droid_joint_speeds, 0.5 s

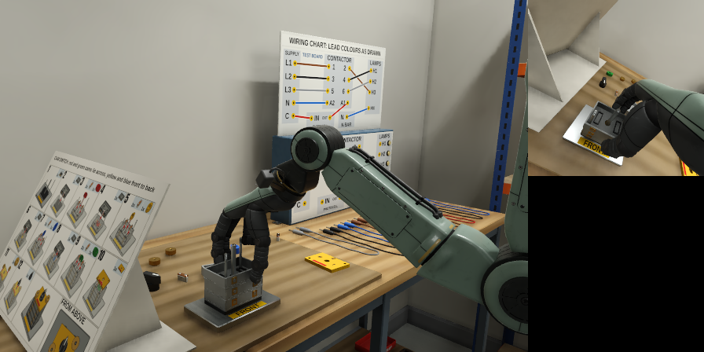R joints -34 -4 127 0 -85 17, 433 276 93, -6 16 -98, 93 36 0, 69, tips 19 12 149, 30 100 150, 8 100 150, -13 48 76. Torso joints 707. Base. Camera -262 517 399, 91 -37 -19, -38 -93 2

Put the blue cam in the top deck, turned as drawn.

[0.00, 0.04, 0.06, 0.00, -0.09, 0.00, 0.40, 0.000, 0.000, 0.000, 0.000, 0.000, 0.000, 0.000, 0.000, 0.000, 0.000, 0.000, 0.004, 0.000, 0.000, 0.000, 0.000]
